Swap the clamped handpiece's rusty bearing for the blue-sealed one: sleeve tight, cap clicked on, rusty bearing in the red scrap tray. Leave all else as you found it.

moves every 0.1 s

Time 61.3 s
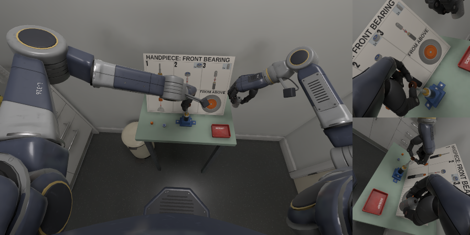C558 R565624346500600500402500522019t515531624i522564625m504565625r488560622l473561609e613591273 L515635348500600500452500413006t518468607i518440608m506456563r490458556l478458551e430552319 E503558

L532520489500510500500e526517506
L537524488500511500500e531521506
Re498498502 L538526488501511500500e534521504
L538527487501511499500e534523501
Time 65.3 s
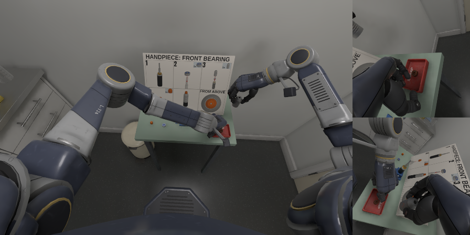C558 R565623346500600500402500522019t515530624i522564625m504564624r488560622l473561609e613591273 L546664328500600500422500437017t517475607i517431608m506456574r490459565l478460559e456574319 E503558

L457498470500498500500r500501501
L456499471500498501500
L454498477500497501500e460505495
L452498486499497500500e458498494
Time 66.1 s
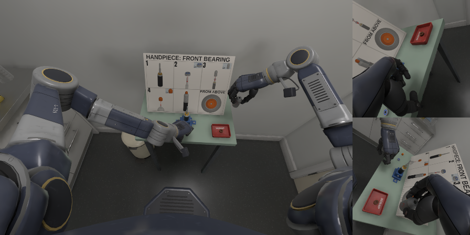C558 R566624346500600500402500522019t515530624i522564625m504564624r488560622l473561609e613591273 L507662322500600501428501431017t517475607i517431608m506456574r490460566l478460559e420572314 E503558

L463498535499497500500
L463498534500498501500
L464497533501498501500
L468499530500498500500e492480497
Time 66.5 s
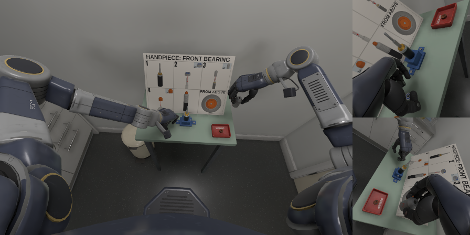C558 R566624346500600500402500522019t515530624i522564625m504564624r488560622l473561609e613591273 L490662337500600500431500428017t517475607i517431608m506456574r490460566l478460559e411562311 E503558

L479506520500498500500e497492499
L489511509e501506500
L496508502e500505500
L499503500
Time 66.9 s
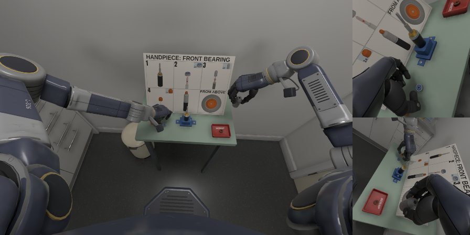C558 R566624346500600500402500522019t515530624i522564625m504564624r488560622l473561609e613591273 L484665343500600500432500427017t517475607i517431608m506456574r490460566l478460559e410561310 E503558

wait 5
L500499499
hold
hold
hold
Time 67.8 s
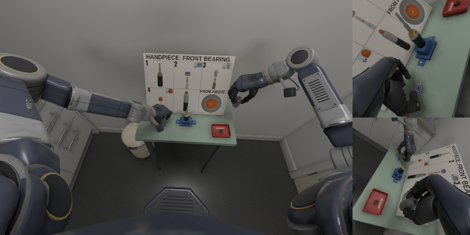C558 R566623346500600500402500522019t515530624i522564625m504564624r488560622l473561609e613591273 L484665344500600500432500427017t517475607i517431608m506456574r490460566l478460559e410561310 E503558

L500507499
L500515499
L499516499
L499513499
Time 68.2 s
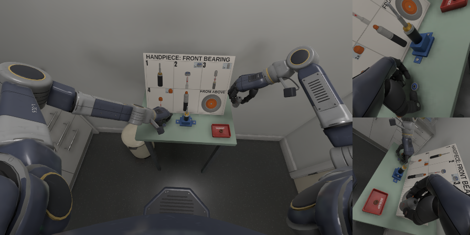C558 R566623346500600500402500522019t515530624i522564625m504564624r488560622l473561609e613591273 L484671344500600500432500427017t517475607i517431608m506456574r490460566l478460559e410566310 E503558

L499511499
L500509498
L500505499
hold
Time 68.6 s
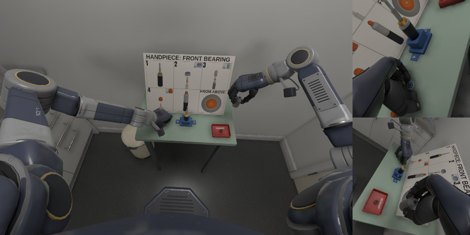C558 R566623346500600500402500522019t515530624i522564625m504564624r488560622l473561609e613591273 L485674344500600500432500427017t517475607i517431608m506456574r490460566l478460559e410570309 E503558

L499500499
Lt500496500i500504500
Lt501495500i501505500
hold
Li500505500
Li500505501
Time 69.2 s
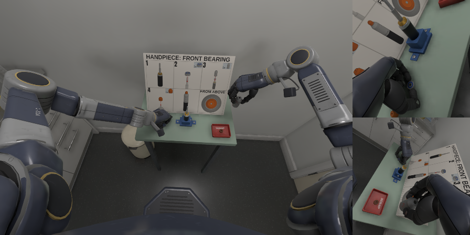C558 R566623346500600500402500522019t515530624i522564625m504564624r488560622l473561609e613591273 L485674343500600500432500427010t518471607i518436607m506456574r490460566l478460559e410571309 E503558

Lt500499500
Lt500497500i501505500
Lt500500499i500501499
Lt500497498i501503498m500500498r500500498l501500499
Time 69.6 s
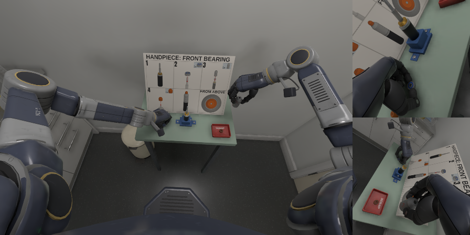C558 R566623346500600500402500522019t515530624i522564625m504564624r488560622l473561609e613591273 L485674344500600500432500427007t518470607i518440608m506456574r490460566l478460559e410571309 E503558

Lm500500497r500500497l501500497
Lt501495498i501505498m500500497
Lm500500497r500500497
Lm500500497r500500497l501499498
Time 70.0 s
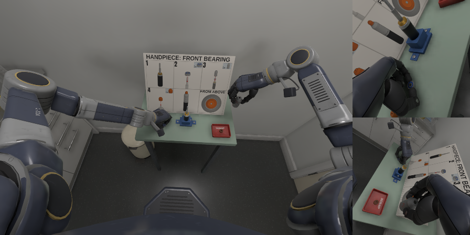C558 R566623346500600500402500522019t515530624i522564625m504564624r488560622l473561609e613591273 L484674343500600500432500427006t518469606i518439608m506456571r490460563l479460556e410571309 E503558

Lm500500497l501499498
Lm500500497r500500497l500499498
R498499499 L500498499
R490499499 L500488499m500500497r500499497l500500498
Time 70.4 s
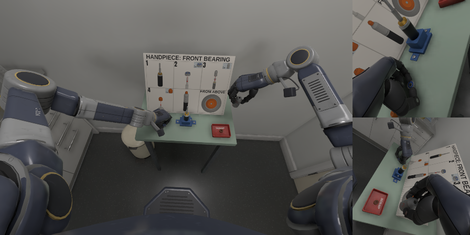C558 R565623346500600500402500522019t515530624i522564625m504564624r488560622l473561609e613591273 L485674343500600500432500427006t519468606i518439608m506456567r490460559l479459554e410570309 E503558

R481499500 L502477500
R475499500 L508472501499499499500m500500497l500499498
R472499500e494499510 L517470502499498499500e518468513
R476500500e495498509 L525466503499498500500m500499498r499499499l500499498e528464516
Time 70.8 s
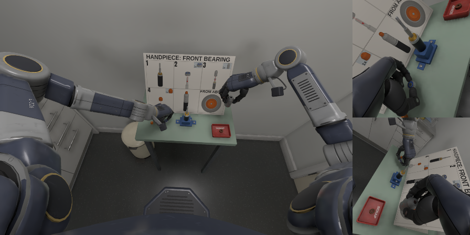C558 R555623347500600500402500522019t515530624i522564625m504564624r488560622l473561609e611592276 L489663344501600500433500426006t519468606i518439608m506456564r490459557l478459552e413559312 E503558

R483500499 L531464505499498501500e532463514
R491499499 L533463505499497500500e529471510
L533463505499497500500r500498499e522480506
L531464504499497500500e521481504
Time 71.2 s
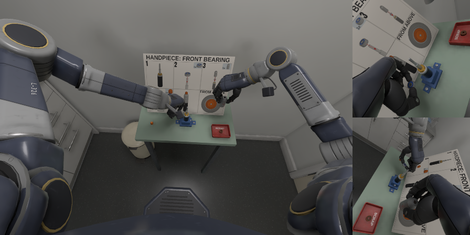C558 R550624347500600500402500522019t515530624i522564625m504564624r488560622l473561609e609592278 L503647347500600498436498423006t519468606i518439608m506455563r490458556l478458551e424547317 E503558

L528467504499498500500e524478503
L521479503499498500500
L513492502
R499500499 L505499500
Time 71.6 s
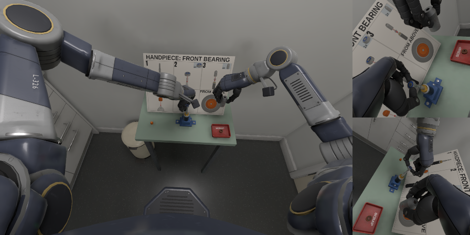C558 R550624347500600500402500522019t515530624i522564625m504564624r488560622l473561609e609592278 L512637349500600496439497421006t519468606i518439608m506455563r490457556l478458551e432541318 E503558

hold
L499499499
L499499499
L499500499501500500500
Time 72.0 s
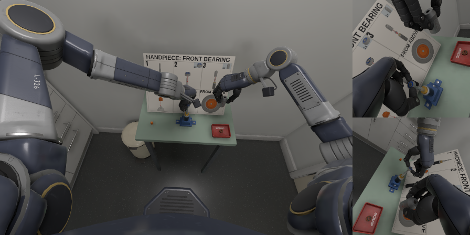C558 R551624347500600500402500522019t515530624i522564625m504564624r488560622l473561609e610592278 L513637349500600496439497421006t519468606i518439608m506455563r490457556l478458551e433541318 E503558

L498503499504500501500
L498505498507500501500
L499503498505500500500
L499501499
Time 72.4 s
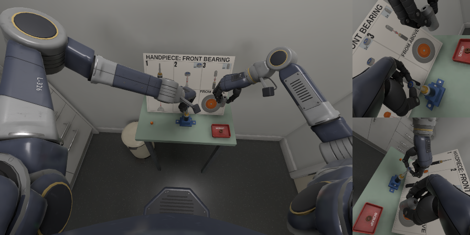C558 R550624347500600500402500522019t515530624i522564625m504564624r488560622l473561609e609592278 L513639349499600503439502421006t519468606i518439608m506455563r490457556l478458551e431544318 E503558

L499501499
L499502499
hold
L499501499
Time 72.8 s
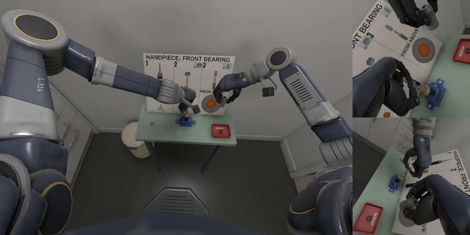C558 R550624347500600500402500522019t515530624i522564625m504564624r488560622l473561609e610592278 L513639349499600503439502421006t519468606i518439608m506455563r490457556l478458551e431545319 E503558

hold
hold
hold
hold
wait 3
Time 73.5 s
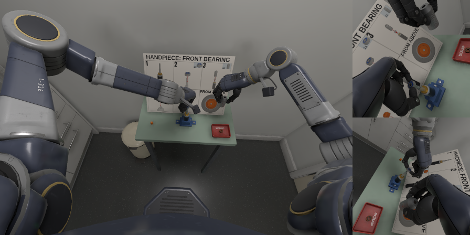C558 R550624347500600500402500522019t515530624i522564625m504564624r488560622l473561609e610592278 L513640349499600503439502421006t519468606i518439608m506455563r490457556l478458551e431545319 E503558

L498504499
L498508499e501506501
L499510499e504509502
L499510499t499498499i501506497e503510502
